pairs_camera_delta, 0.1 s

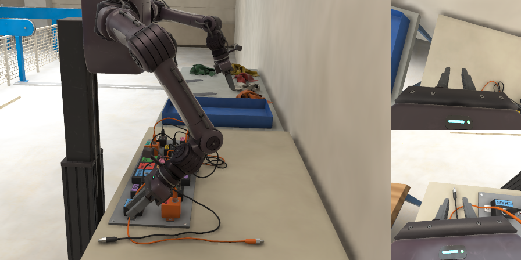R -173 215 1222, -73 67 13, -14 -33 93, 33. L 160 -196 1993, 35 88 33, 12 30 -95, 28. Base. Camera 670, 2 -95 -31

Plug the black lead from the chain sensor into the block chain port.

R: position x=-6 y=+33 z=+7 rotation rx=-1.8 ry=+1.1 rz=+0.2 | L: position x=+0 y=+0 z=+0 | base forward=+0 left=+0 turn_left=+0.0
